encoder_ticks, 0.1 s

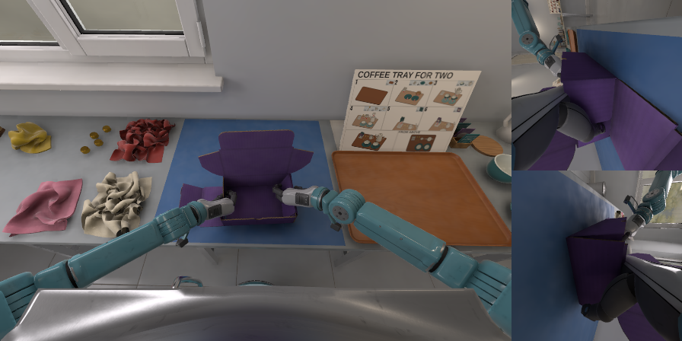R joints 18 37 -52 96 48 -19 -76, 450 -111 814, 74 6 -67, -7 100 2, 40, tips 15 20 124, 21 75 125, 4 74 125. L joints 15 37 -57 100 2 -19 -32, 424 103 807, 77 3 -64, -4 100 0, 0, tips 13 -40 123, 21 -52 125, 2 -52 124. Torso joints 383. Base. Head 0 56. Camera 113 0 1428, 56 0 -83, 0 -100 0
2255,2467,1459,3139,2593,1827,1185,40,15,20,124,21,75,125,4,74,125,2214,2469,1404,3191,2072,1836,1682,0,13,-40,123,21,-52,125,2,-52,124,383,0,0,2048,2048,2687

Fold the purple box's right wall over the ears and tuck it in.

2291,2485,1419,3128,2654,1848,1162,33,15,25,124,21,76,125,4,69,125,2202,2461,1410,3164,2058,1859,1680,0,19,-70,108,19,-32,114,4,-41,119,383,0,0,2048,2048,2687
